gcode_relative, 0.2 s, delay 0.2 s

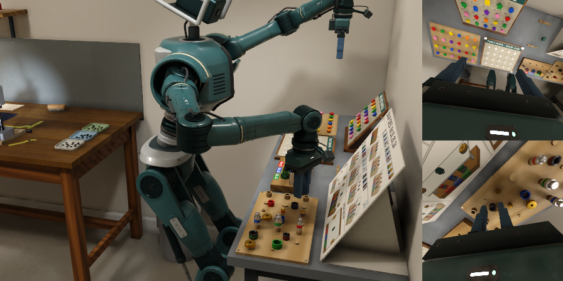R 432 -341 62, 0 0 -100, -49 -87 0, 25. L 501 226 343, 0 0 -100, 0 -100 0, 110. Base. Camera 500 -1527 655, -25 90 -36, 97 26 -1

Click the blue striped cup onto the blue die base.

T1 G91 G1 X0.2 Y-4.0 Z-8.3 A0.2 B-0.2 C0.0 S24.6
